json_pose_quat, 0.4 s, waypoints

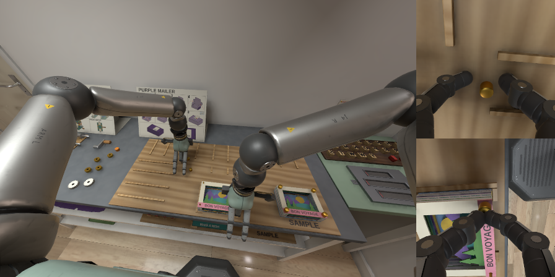R 345 -66 83, 3 0 -100, -100 0 -3, 0, tips 0 -9 145, 23 93 137, 0 5 147, -23 93 137. L 587 186 27, -1 -1 -100, 100 0 -1, 26, tips 0 23 145, 23 -103 129, 0 -21 146, -23 -103 129. Base. Camera 138 10 603, 72 8 -69, 11 -99 0
{"right": {"position": [0.345, -0.066, 0.083], "rotation": [0.009, -0.706, 0.708, -0.009], "gripper": 0.000, "thumb": [0.000, -0.009, 0.145], "index": [0.023, 0.093, 0.137], "middle": [0.000, 0.005, 0.147], "ring": [-0.023, 0.093, 0.137]}, "left": {"position": [0.587, 0.186, 0.027], "rotation": [0.001, 0.706, 0.708, -0.007], "gripper": 0.026, "thumb": [0.000, 0.023, 0.145], "index": [0.023, -0.103, 0.129], "middle": [0.000, -0.021, 0.146], "ring": [-0.023, -0.103, 0.129]}, "base": [0.000, 0.000, 0.000]}

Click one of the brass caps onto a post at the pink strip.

{"right": {"position": [0.344, -0.067, 0.079], "thumb": [0.000, -0.007, 0.143], "index": [0.023, 0.091, 0.138], "middle": [0.000, -0.001, 0.144], "ring": [-0.023, 0.091, 0.138]}, "left": {"position": [0.586, 0.186, 0.027], "middle": [0.000, -0.022, 0.147], "ring": [-0.023, -0.102, 0.129]}}
